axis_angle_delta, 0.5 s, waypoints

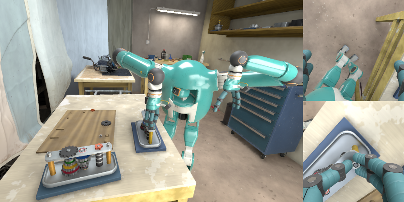R 532 -96 127, 1 0 -100, 98 -21 1, 1, tips 0 -10 145, 12 7 146, -12 9 146. L 358 231 218, 0 0 -100, 69 -73 0, 126, tips 0 75 145, 12 -74 147, -12 -74 147. Base. Camera 1170 75 503, -90 -26 -36, -30 95 7

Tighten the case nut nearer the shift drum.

right position: 0.2 0.2 0.0; rotation: 0.01 0.00 -1.00 62.3; gripper: 0.0; thumb: 0.0 0.8 -0.4; index: 0.0 -0.6 -0.3; middle: 0.0 -0.7 -0.3
left position: 0.0 -0.1 0.0; rotation: 0.08 -0.71 0.70 0.2
base: 0.1 0.0 0.0
